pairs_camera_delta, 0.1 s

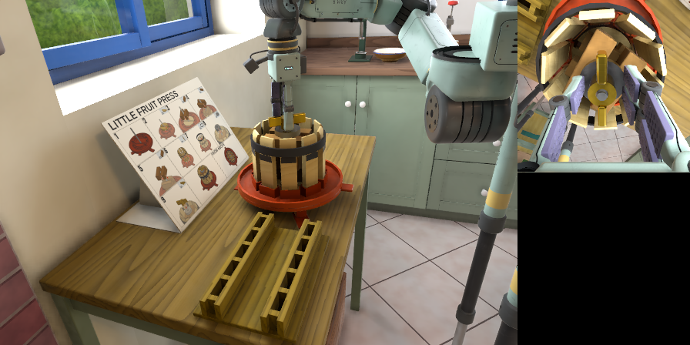R 60 -124 839, 6 89 46, -19 -44 88, 45. Base. Camera 1259, -7 -89 -46

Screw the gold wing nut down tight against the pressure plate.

position x=+4 y=+1 z=-1 rotation rx=-0.2 ry=+0.1 rz=-0.2 grip=-1
